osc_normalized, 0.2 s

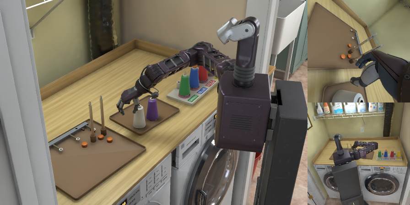R 486 -215 116, 10 -11 -99, 93 35 6, 34, tips 12 16 104, 20 62 105, 5 63 106, -8 33 56, -18 33 50. Base. Camera 107 1213 1054, 16 -84 -52, -98 -19 0

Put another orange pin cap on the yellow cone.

[0.184, 0.186, -0.130, -0.026, 0.005, 0.208, 0.16, 0.000, 0.000, 0.000, 0.000, 0.000, 0.000, 0.000, 0.000, 0.000, 0.000, 0.000, 0.000, 0.000, 0.000, 0.000, 0.000, 0.000, 0.000]
